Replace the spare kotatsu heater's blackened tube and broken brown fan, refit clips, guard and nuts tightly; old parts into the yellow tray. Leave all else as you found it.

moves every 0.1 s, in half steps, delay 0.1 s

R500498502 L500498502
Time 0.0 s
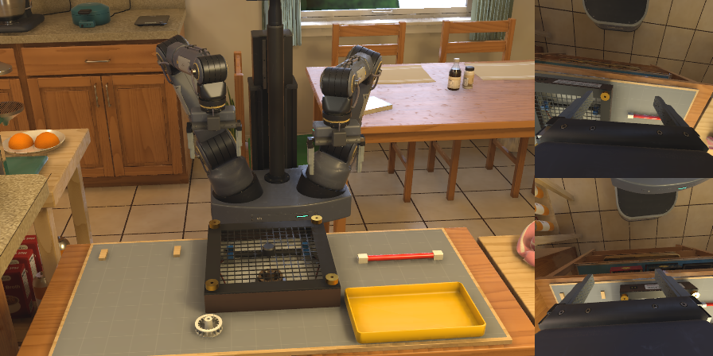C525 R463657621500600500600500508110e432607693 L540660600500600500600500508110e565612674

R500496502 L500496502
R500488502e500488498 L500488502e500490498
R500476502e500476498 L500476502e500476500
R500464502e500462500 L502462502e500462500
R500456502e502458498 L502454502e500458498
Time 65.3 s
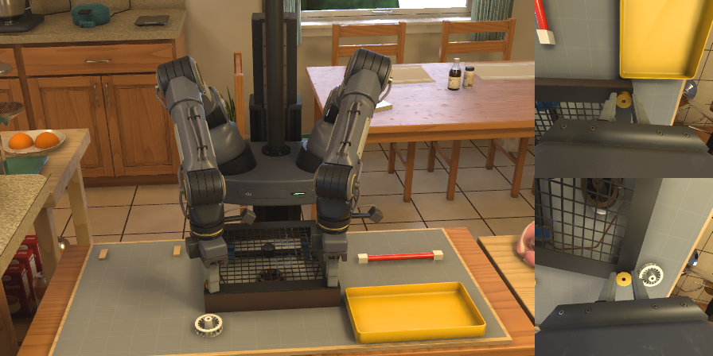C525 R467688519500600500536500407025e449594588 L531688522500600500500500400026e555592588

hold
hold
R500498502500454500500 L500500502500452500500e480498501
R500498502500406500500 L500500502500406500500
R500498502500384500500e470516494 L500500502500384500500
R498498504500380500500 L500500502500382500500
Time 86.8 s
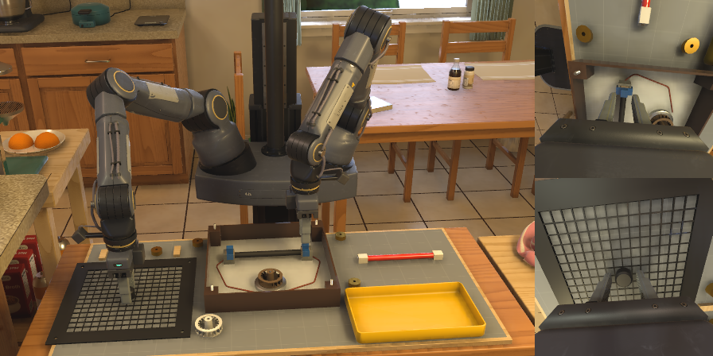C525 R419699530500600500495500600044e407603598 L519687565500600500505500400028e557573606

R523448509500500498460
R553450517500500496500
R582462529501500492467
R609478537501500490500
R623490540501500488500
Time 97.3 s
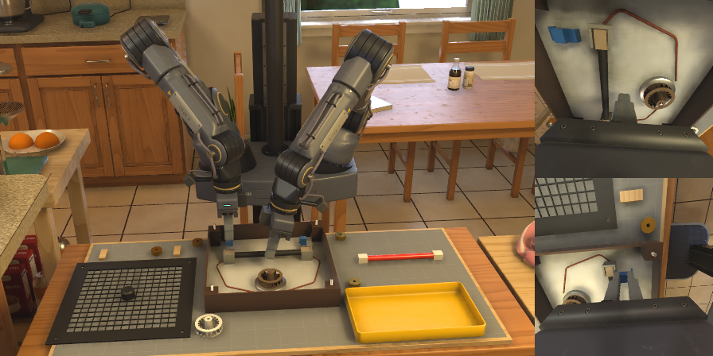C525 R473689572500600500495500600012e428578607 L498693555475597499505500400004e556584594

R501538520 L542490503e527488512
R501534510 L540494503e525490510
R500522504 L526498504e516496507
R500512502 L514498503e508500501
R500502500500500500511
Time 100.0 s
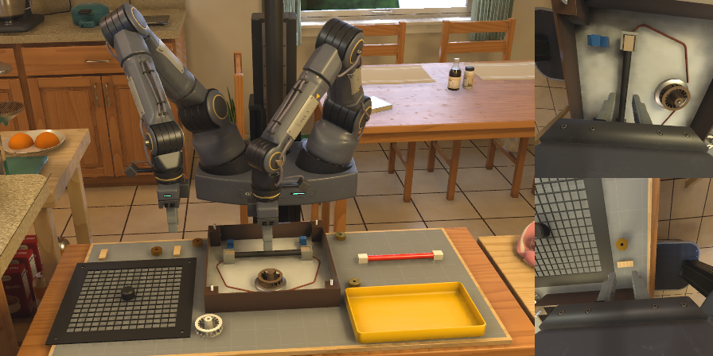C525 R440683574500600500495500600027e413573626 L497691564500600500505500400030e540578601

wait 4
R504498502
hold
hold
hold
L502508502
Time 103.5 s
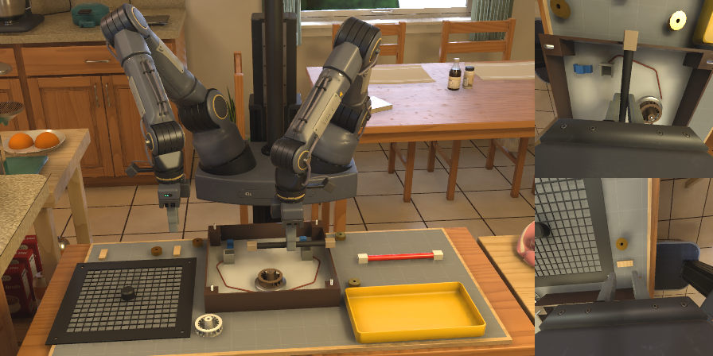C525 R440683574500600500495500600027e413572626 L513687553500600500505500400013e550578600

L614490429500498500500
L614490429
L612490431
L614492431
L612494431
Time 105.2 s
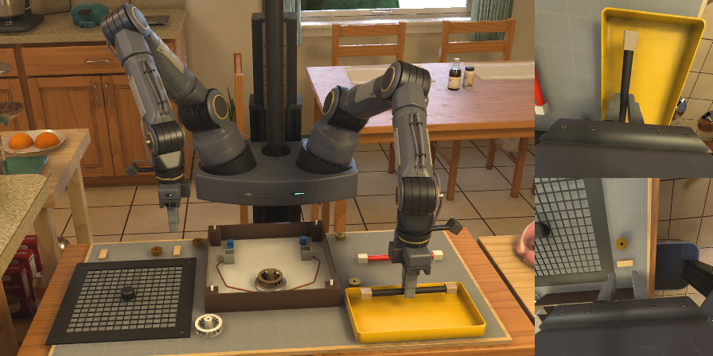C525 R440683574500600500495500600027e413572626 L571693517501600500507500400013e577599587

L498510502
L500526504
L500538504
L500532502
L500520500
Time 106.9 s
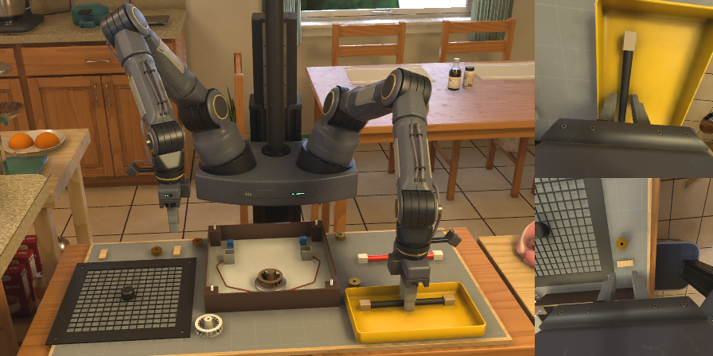C525 R440683574500600500495500600027e413572626 L571699516500600500507500400026e577603585

L498460506500500500504
L501472522
L505488546
R500498502 L511494575
L514494599
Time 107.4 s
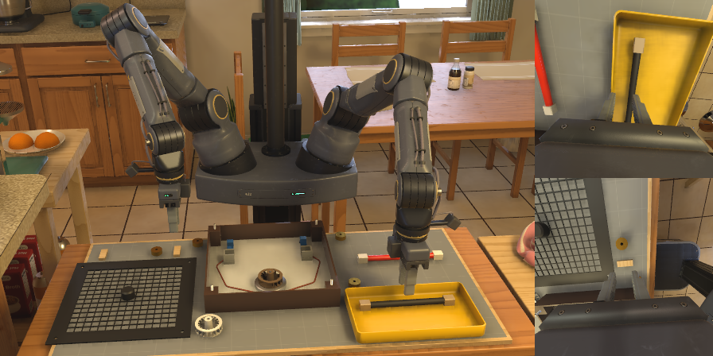C525 R440683574500600500495500600027e413572626 L571692523500600500507500400030e578596590

L515494613
L513496617
L513496617
L513496603
L509496586
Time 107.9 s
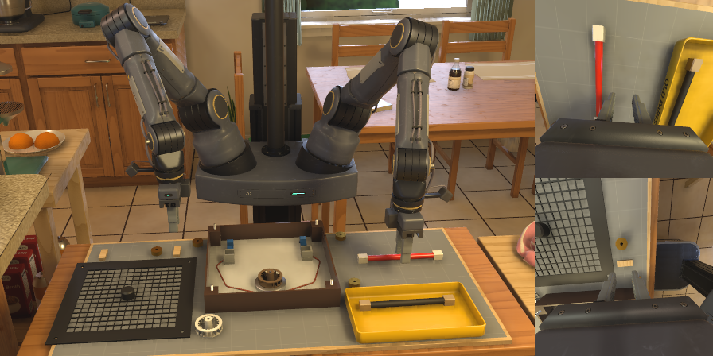C525 R440683574500600500495500600027e413572626 L575691552500600499507499400030e584579606

L506498562
L504504538
L503508516
L500508504
hold
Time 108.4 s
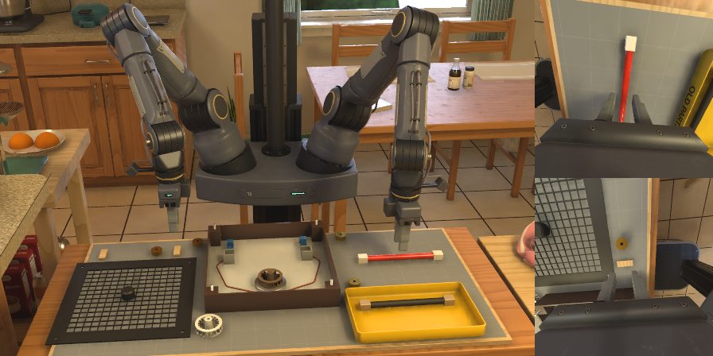C525 R440683574500600500495500600027e413572626 L576692563500600500507500400030e586574614

hold
L500498502
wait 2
L502508500500502500500
L502520500
L502532500500502500500
L500538502500502500500
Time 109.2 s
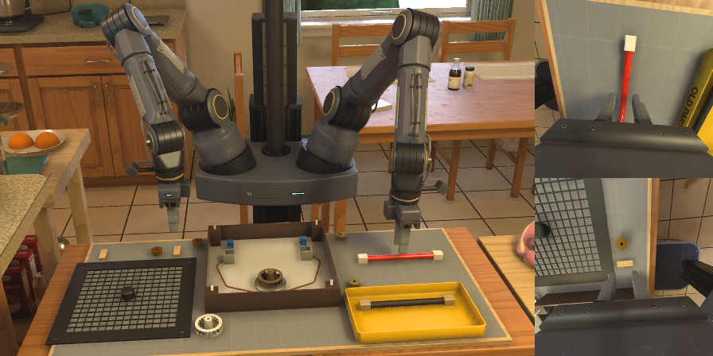C525 R440683574500600500495500600027e413572626 L576695563500600500506500400030e586576612

L500532500
L500520502
L500508502
hold
hold
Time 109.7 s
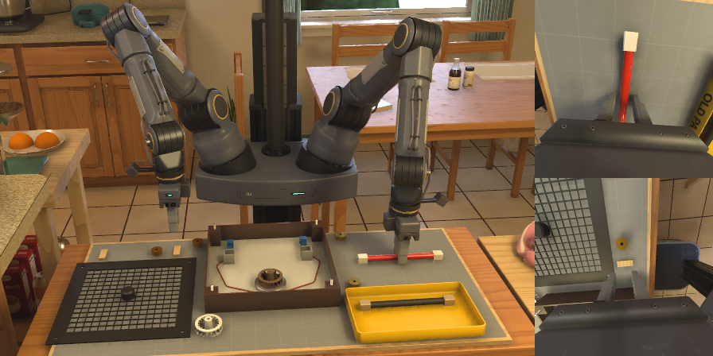C525 R440683574500600500495500600027e413572626 L577702562500600500505500400030e586579607

L500498500498500500480
hold
L500498502500500500500
hold
hold
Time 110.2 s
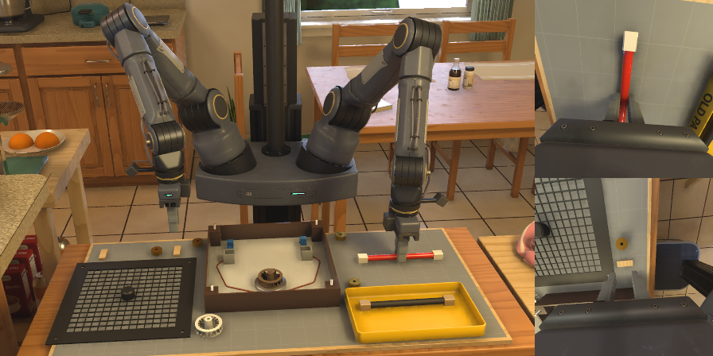C525 R440683574500600500495500600027e413572626 L577702563500600500505500400013e586579608

hold
L500498502500500500496
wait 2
L498482500
L496462500
L480446501
L458442503
L422448503
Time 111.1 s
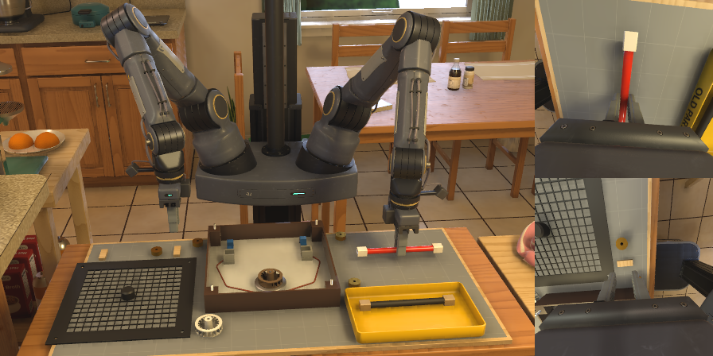C525 R440683574500600500495500600027e413572626 L575695562500600500505500400013e585576611

L392460505
L374478506e437486486
L366488505
L370496504
L368498504
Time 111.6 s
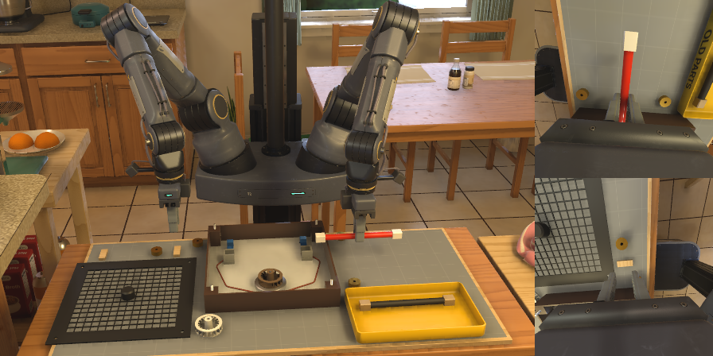C525 R440683574500600500495500600027e413572626 L547687563500600500505500400013e572571611

L368498504
L366500505
L370502504
L378506504
L400512502
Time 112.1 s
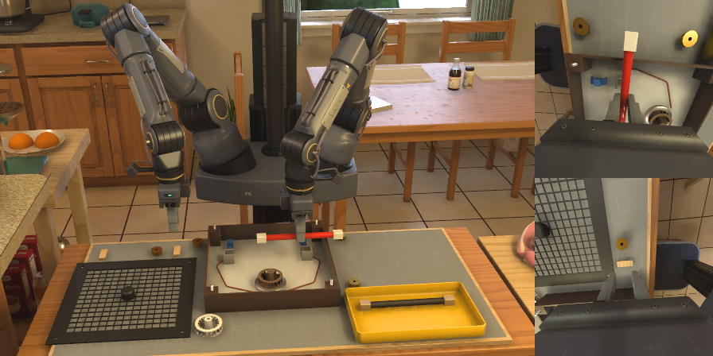C525 R440683574500600500495500600027e413572626 L513687564500600500505500400013e552574604

L430518502
L462520502
L486520503
L500512500
hold
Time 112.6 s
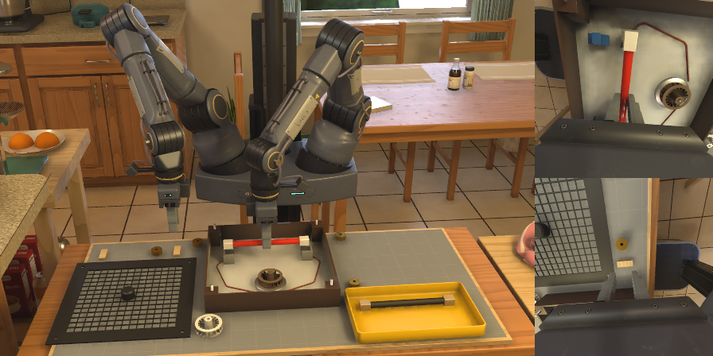C525 R440683574500600500495500600027e413572626 L496691564500600500505500400013e540579600

hold
hold
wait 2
L502500502500500502500
L500502502498500506500
L500504502499500508500
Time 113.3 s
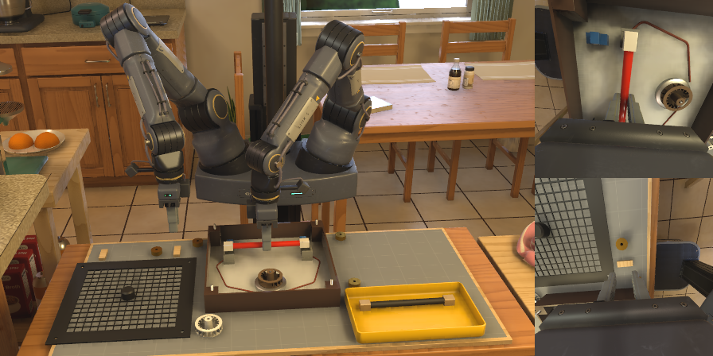C525 R440683574500600500495500600027e413572626 L496692564499600500505500400013e540579600

L502506502499500510500
L506506502501500510500
L506506502501500508500
L506504502499500508500
L504506504
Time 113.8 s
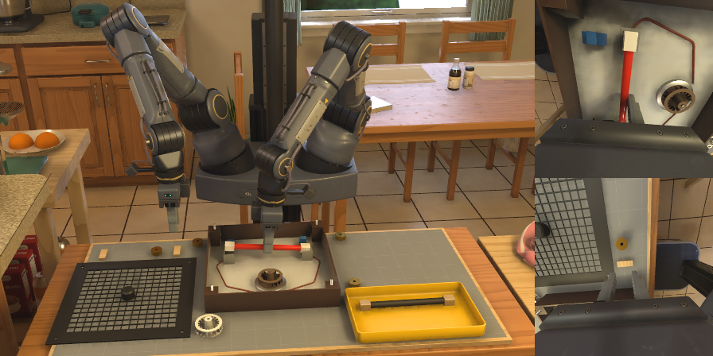C525 R440683574500600500495500600027e413572626 L497694564491600500505500400013e545580599

L504508504500500500500
L502512502502500494500
L502512500501500492500
L502510502499500490500
L502508502499500490500
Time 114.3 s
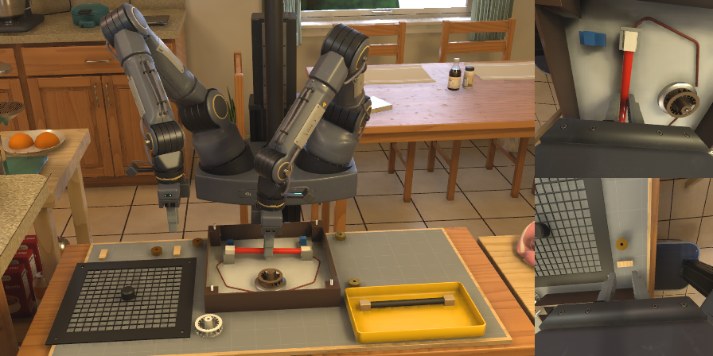C525 R440683574500600500495500600027e413572626 L497697564494600500505500400013e543581598

L500506502499500492500
L500506500500500494500
L500504502500500496500
hold
L502500502500500500513
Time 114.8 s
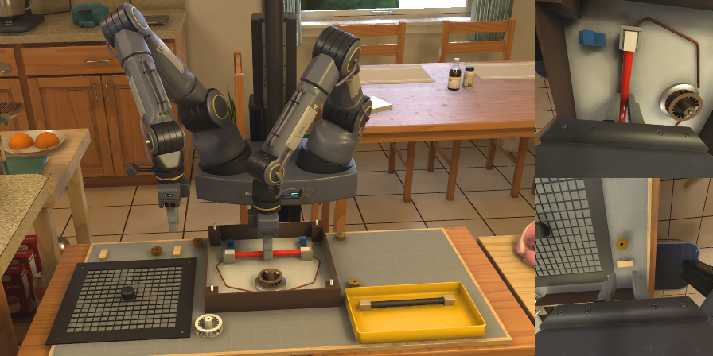C525 R440683574500600500495500600027e413572626 L497699564500600500505500400013e538582598

hold
hold
hold
hold
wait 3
R507500486500500500504 L500490502
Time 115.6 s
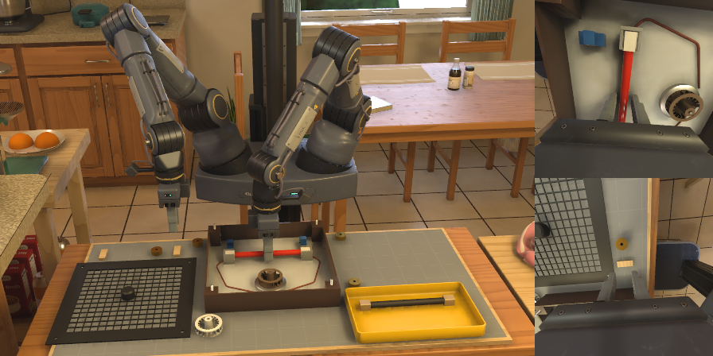C525 R440683574500600500495500600027e413572626 L497699564500600500505500400026e538582597

R514500465 L500480502
R526502432 L500472502
R536504408 L502470500500500500506
R543506389 L501474492
R545506383 L503484482
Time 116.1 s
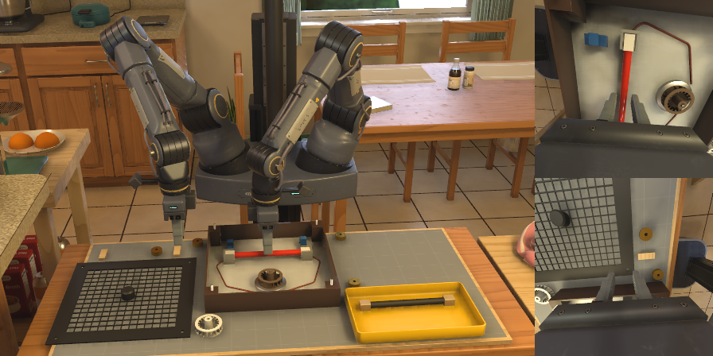C525 R446684558500600500495500600031e414578615 L497693564500600499505499400026e540580599

R546508377 L504486464
R546508377 L505486446
R546506377 L506484430
R547506381 L505482426
R541506391 L504484436
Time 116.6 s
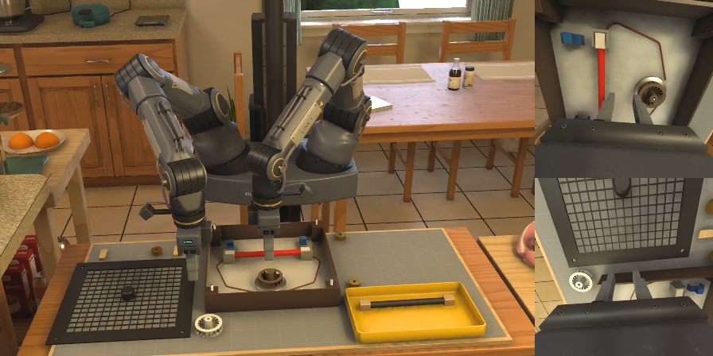C525 R457686526500600501495499600031e425595593 L497690550500600500505500400032e541583596

R539504395 L503486446
R532506412 L503490458
R526512432 L504492470
R515518459 L501498484
R507520482 L500506494
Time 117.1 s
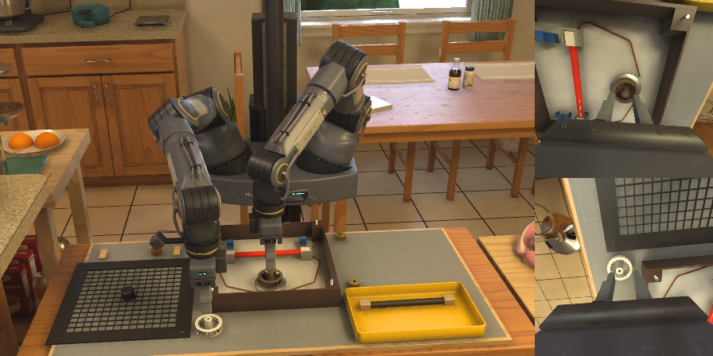C525 R466689503500600501495499600031e445616579 L498687538500600500505500400032e541589592

R502514496 L500508500
R500504502
hold
hold
hold
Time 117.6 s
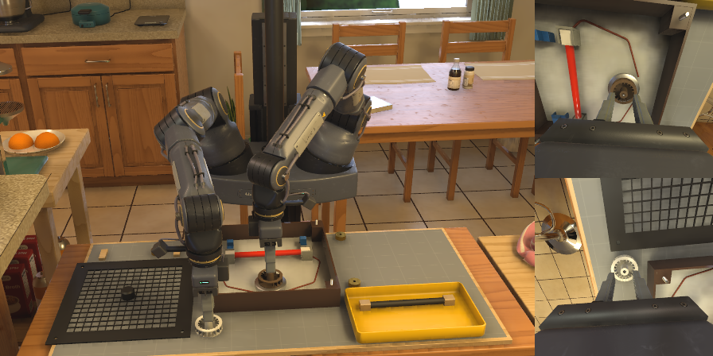C525 R466692502500600500495500600031e448621577 L498688538500600500505500400032e541590591

hold
hold
hold
R498498504
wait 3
R500512504 L500512502
R498524504 L500524502
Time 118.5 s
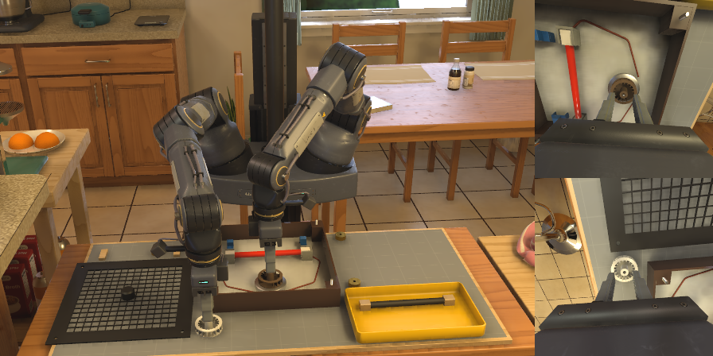C525 R466692502500600500495500600031e448621577 L498688538500600500505500400032e541590591

R498528504 L502528502
R498522504 L502522502
R500512504 L500514502
hold
hold
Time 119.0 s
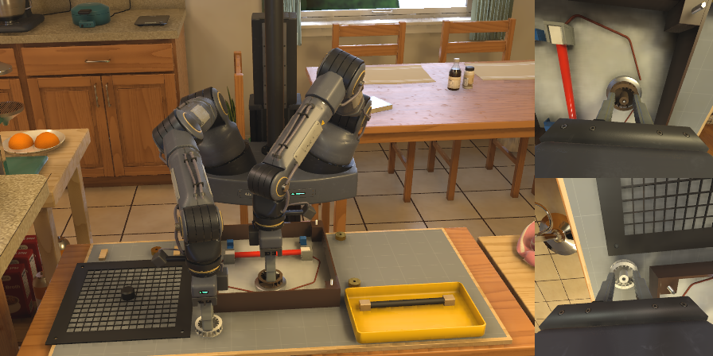C525 R465698502500600500495500600031e447623577 L498694538500600500505500400032e540592589

R500498502500500500480 L502498502500500500480
hold
hold
hold
hold
hold
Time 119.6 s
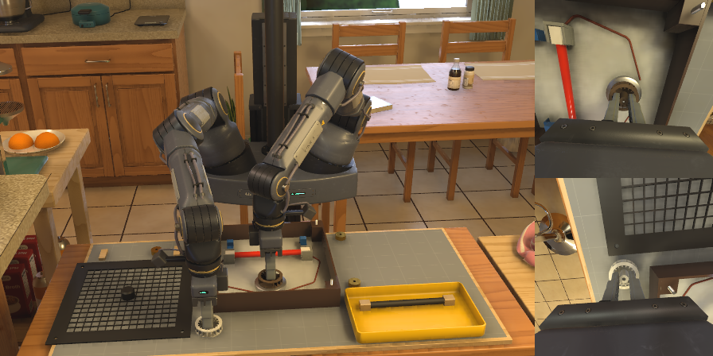C525 R465698502500600500495500600015e447624577 L498694538500600500505500400016e540593589

L500498502500500500496
R500498504500500500496
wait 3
R500488502 L500482502
R502476504 L500462502
R505454508 L502446500
R509442513 L508444497
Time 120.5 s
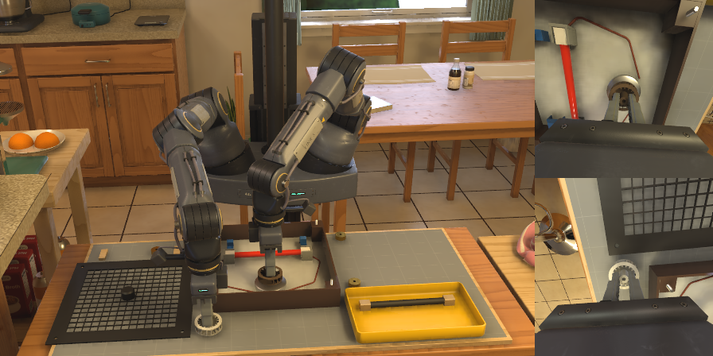C525 R465696502500600500495500600015e447622577 L498691538500600500505500400015e540591590

R519438523 L531452484
R530444536 L560464468
R545452551e485440523 L591478450
R556462565e486442525 L606488441
R565474572 L616496436
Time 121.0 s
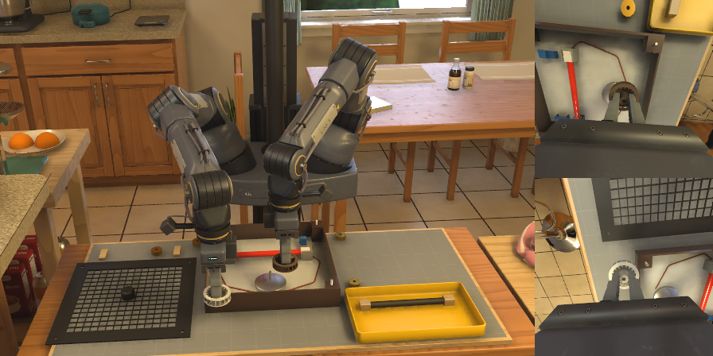C525 R472682509500600500495500600015e444608582 L509680531500600500505500400015e548588591

R567484576 L618502434
R569494578 L618504434
R567500576 L618504434
R558506568 L612508437
R548512557 L606514441
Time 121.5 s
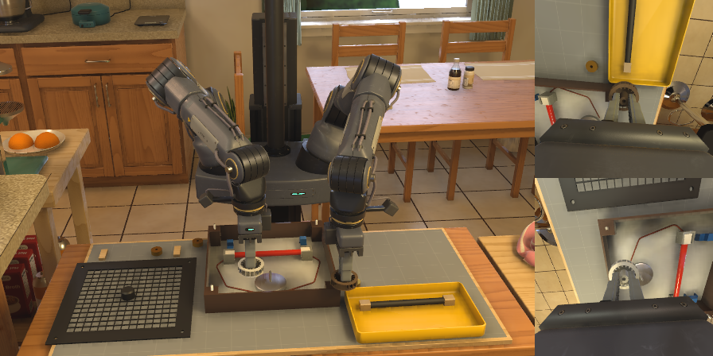C525 R489679528500600500495500600015e445595588 L540680514500600500505500400015e561597585

R537520542 L589524452
R522524529 L566530464
R509522515 L535530480
R502518506 L514524493
L500514502
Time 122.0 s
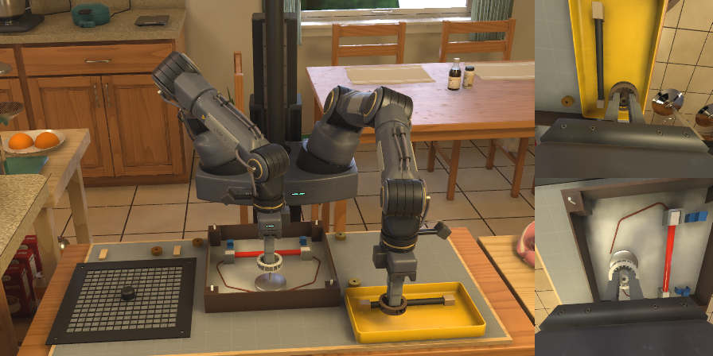C525 R498684538500600500495500600015e447593589 L560687502500600500505500400015e566613579

hold
hold
hold
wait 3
L498496502
hold
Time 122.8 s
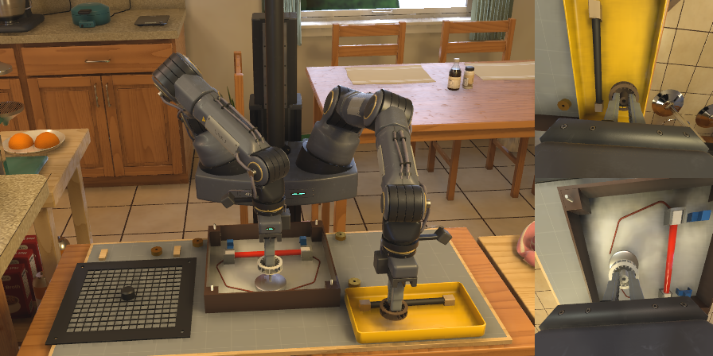C525 R498685538500600500495500600015e448593589 L560689502500600500505500400015e566613579

hold
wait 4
R500502502 L498500504
R500506502 L498504504
R500508502 L500506502
R498510502 L500508502
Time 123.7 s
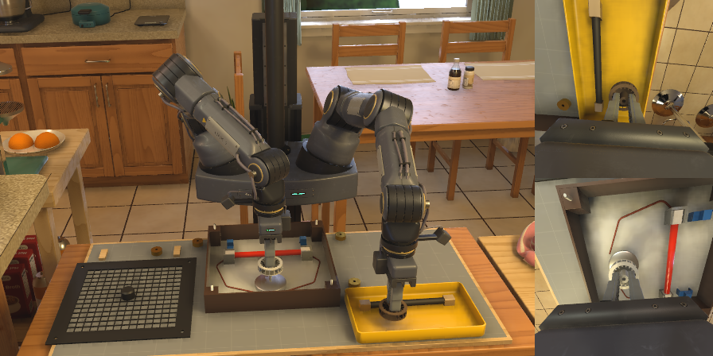C525 R498686538500600500495500600015e448594588 L560689502500600500505500400015e566613579

R498510502 L500508502
R498510502 L498510504
R500508502 L500508504
R500510502 L500508502
R500510502 L500508502
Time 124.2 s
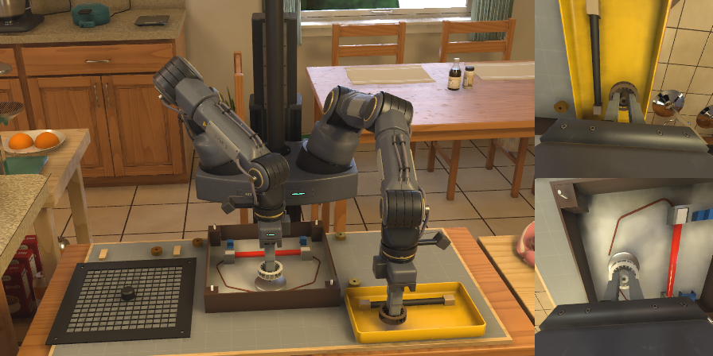C525 R498689538500600500495500600015e448595588 L560692502500600500505500400015e566615578

R498510502 L498508502
R498508502 L498506502
R498510502 L500508504
R500510502 L500508504
R500510502 L500508502
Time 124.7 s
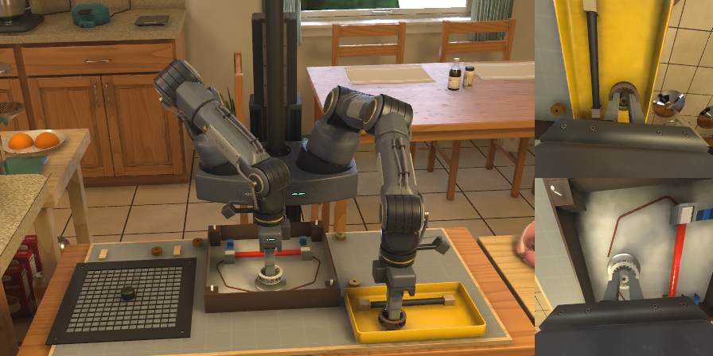C525 R498692538500600500495500600015e448596587 L560695502500600500505500400015e566616578

R498508500 L498508502
R498510500 L500508502
R500506502 L500506504
R500502502
R500500502498500500513 L498498502500500500513
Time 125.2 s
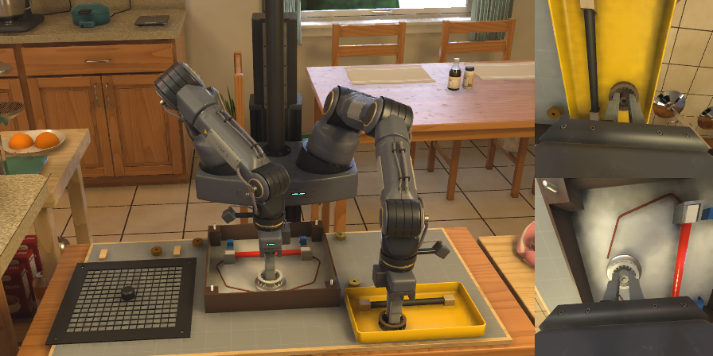C525 R498694538500600500495500600015e449598586 L560697502500600500505500400015e566617578

L498498502
R498500502500500500500
hold
hold
hold
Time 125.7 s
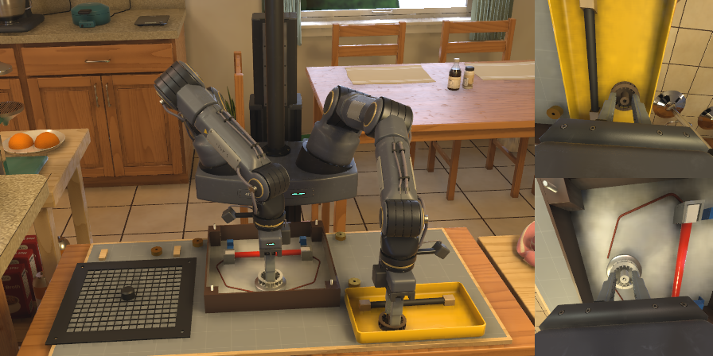C525 R498694537500600500495500600028e449597586 L560697502500600500505500400028e566617578

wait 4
R500492502 L500484502
R498484504 L498472504
R498474506 L493470514
R495472510 L486480529
R489478519 L471486554
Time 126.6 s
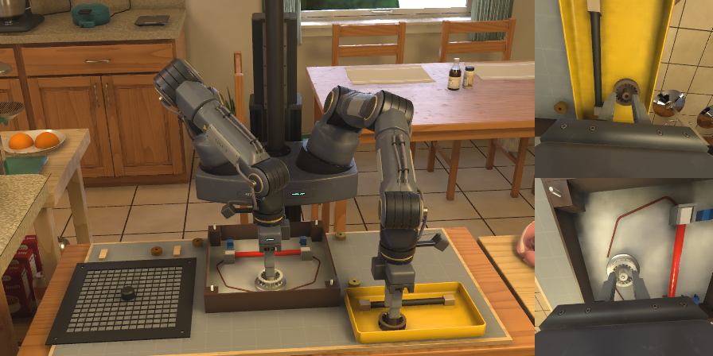C525 R497691538500600500495500600028e448596587 L559693504500600500505500400028e566614579

R482488529 L455486581
R473494542e467480516 L442484604
R463498554 L439484612
R458500565 L435486616
R455500573 L437486618
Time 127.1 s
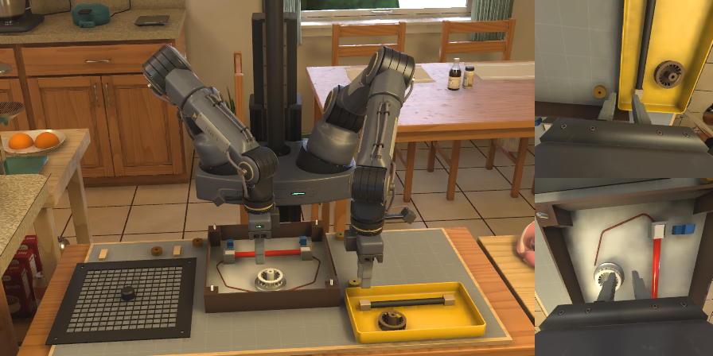C525 R491689548500600500495500600028e442590592 L547689526500600499505499400028e568592589

R455500575 L439486616
R453502573 L439486614
R454502571 L437486616
R458500565 L439488614
R467500554 L441494610
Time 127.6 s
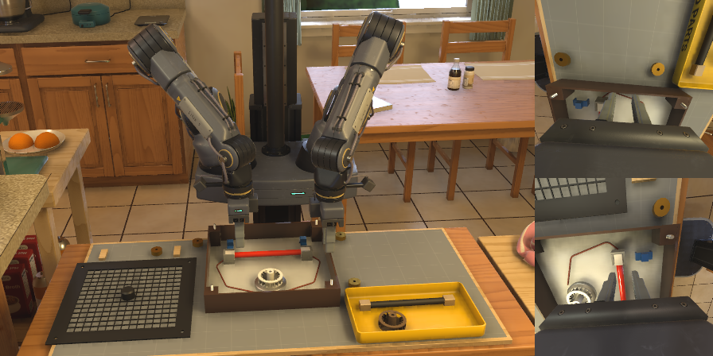C525 R479689567500600500495500600028e433580602 L531686556500600499505499400028e564575603

R473500546 L445500606
R480500531 L457510583
R485502523 L468520562
R495506512 L482524533
R498508504 L493522514
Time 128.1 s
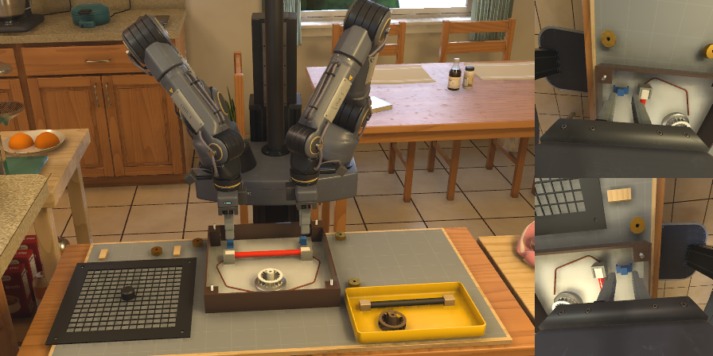C525 R473690576500600500495500600028e429576609 L519688577500600500505500400028e557569610

R500506500 L500514504
hold
hold
hold
L500500502
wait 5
L502500500
hold
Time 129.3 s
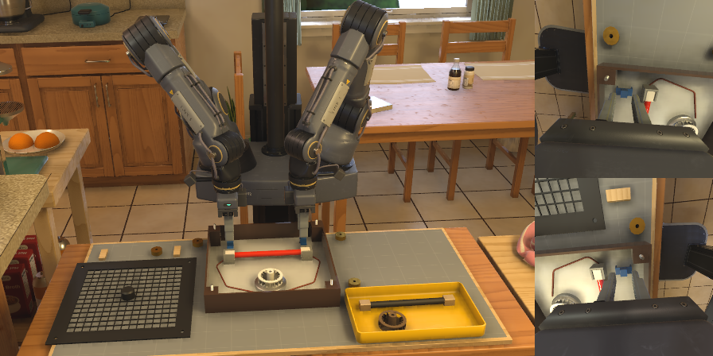C525 R473691576500600500495500600028e429576608 L519691578500600500505500400028e555570609

hold
hold
R502512502 L500512502
R502526502 L502524502
R502530502 L502530502
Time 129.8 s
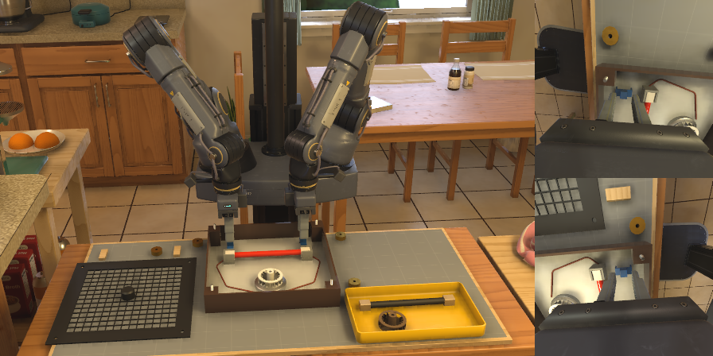C525 R473693576500600500495500600028e429577607 L519693578500600500505500400028e555570608

R500522500 L500524502
R500512502 L500512502
hold
hold
R502498502500500500472 L500500502500500500472
hold
